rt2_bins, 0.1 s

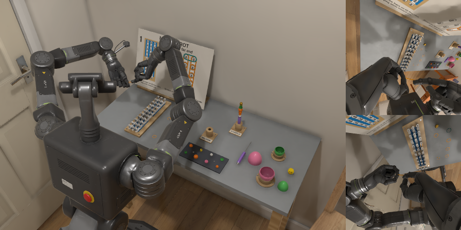R 486 179 257, -51 85 -9, -8 -15 -98, 0, tips 33 78 95, 30 110 121, 5 40 64, -10 38 59, -22 37 54. L 485 205 170, -51 -86 -5, -14 3 99, 0, tips 18 -41 107, 19 -50 107, 7 -45 63, -10 -43 56, -22 -42 51. Base. Camera -419 -680 1132, 59 42 -69, 54 -84 -5

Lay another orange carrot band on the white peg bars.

0 127 128 128 129 127 134 255 128 128 128 128 128 128 128 128 128 128 128 128 128 128 128 128 129 128 128 128 124 255 128 128 128 128 128 128 128 128 128 128 128 128 128 128 128 128 128 128
